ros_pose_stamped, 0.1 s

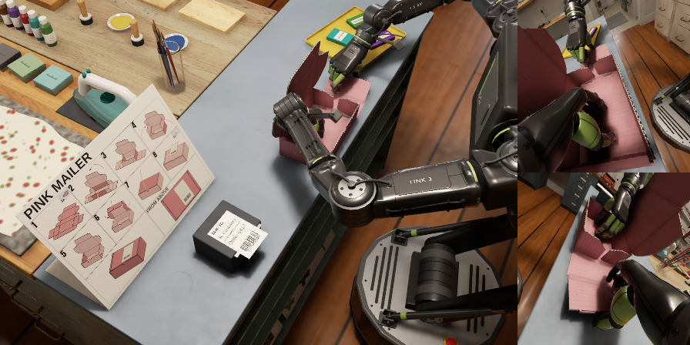R 428 -232 869, 5 10 -99, 53 84 12, 28, tips 16 17 107, 16 77 107, 6 43 74, -10 41 66, -22 39 60. L 461 2 881, -20 7 -98, 2 100 6, 45, tips 15 -17 125, 21 -77 126, 4 -77 125, -12 -78 122, -28 -80 109. Base. Camera 341 941 1955, 18 -59 -79, -96 -28 -1
right_pose: {position: {x: 0.4280, y: -0.2322, z: 0.8685}, orientation: {x: 0.278, y: 0.959, z: 0.057, w: 0.012}}
right_gripper: {position: 0.0280}
right_thumb: {thumb_x: 0.0158, thumb_y: 0.0169, thumb_z: 0.1065}
right_index: {index_x: 0.0163, index_y: 0.0765, index_z: 0.1074}
right_middle: {middle_x: 0.0062, middle_y: 0.0434, middle_z: 0.0744}
right_ring: {ring_x: -0.0097, ring_y: 0.0406, ring_z: 0.0661}
right_little: {little_x: -0.0216, little_y: 0.0390, little_z: 0.0598}
left_pose: {position: {x: 0.4615, y: 0.0024, z: 0.8815}, orientation: {x: -0.008, y: -0.994, z: -0.033, w: 0.102}}
left_gripper: {position: 0.0451}
left_thumb: {thumb_x: 0.0152, thumb_y: -0.0168, thumb_z: 0.1245}
left_index: {index_x: 0.0213, index_y: -0.0772, index_z: 0.1256}
left_middle: {middle_x: 0.0041, middle_y: -0.0766, middle_z: 0.1250}
left_ring: {ring_x: -0.0123, ring_y: -0.0776, ring_z: 0.1215}
left_little: {little_x: -0.0276, little_y: -0.0800, little_z: 0.1089}
base: {forward: 0.0000, left: 0.0000, turn_left: 0.000}

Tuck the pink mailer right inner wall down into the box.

right_pose: {position: {x: 0.4333, y: -0.2143, z: 0.8923}, orientation: {x: 0.278, y: 0.959, z: 0.058, w: 0.013}}
right_gripper: {position: 0.0278}
right_thumb: {thumb_x: 0.0157, thumb_y: 0.0168, thumb_z: 0.1065}
right_index: {index_x: 0.0163, index_y: 0.0760, index_z: 0.1076}
right_middle: {middle_x: 0.0063, middle_y: 0.0434, middle_z: 0.0737}
right_ring: {ring_x: -0.0097, ring_y: 0.0406, ring_z: 0.0662}
right_little: {little_x: -0.0206, little_y: 0.0391, little_z: 0.0594}
left_pose: {position: {x: 0.4573, y: 0.0047, z: 0.8662}, orientation: {x: -0.009, y: -0.992, z: -0.052, w: 0.116}}
left_gripper: {position: 0.0529}
left_thumb: {thumb_x: 0.0153, thumb_y: -0.0164, thumb_z: 0.1237}
left_index: {index_x: 0.0214, index_y: -0.0772, index_z: 0.1253}
left_middle: {middle_x: 0.0031, middle_y: -0.0925, middle_z: 0.1281}
left_ring: {ring_x: -0.0133, ring_y: -0.0807, ring_z: 0.1225}
left_little: {little_x: -0.0277, little_y: -0.0798, little_z: 0.1089}
